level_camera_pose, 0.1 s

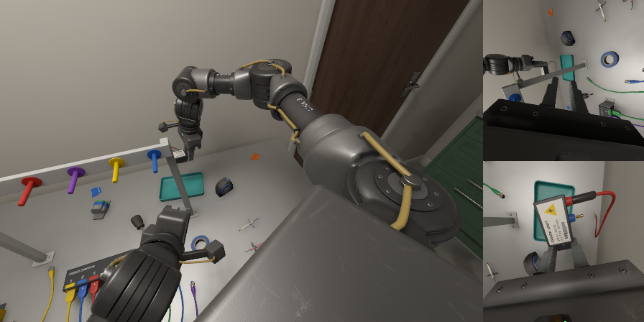R -205 529 550, -20 98 -2, -51 -9 86, 28. L -131 408 216, -5 62 78, -22 75 -62, 22. Base. Head -46 46. Camera 1534, 0 72 70, 100 0 0
R449632387480598498449491586028 L467602304495562578478575438022 B500500500 E500500

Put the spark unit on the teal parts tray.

R446646382490600498454497589000
